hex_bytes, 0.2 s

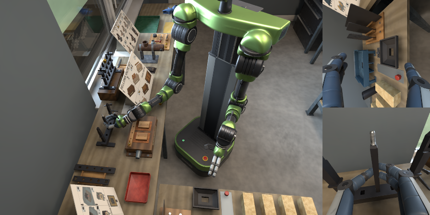R -431 1086 802, -94 27 22, 22 -3 98, 5, tips 0 -12 145, 12 11 146, -12 10 146. L 212 1120 464, -38 56 -74, 18 83 54, 126, tips 0 75 145, 12 -74 147, -12 -74 147. Base. Camera 1214, -5 77 64, 100 6 0

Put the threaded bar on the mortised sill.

7B77FF813800800800FFF800800800800800800800800800800800800800800800000800800800800800800800800800800800800
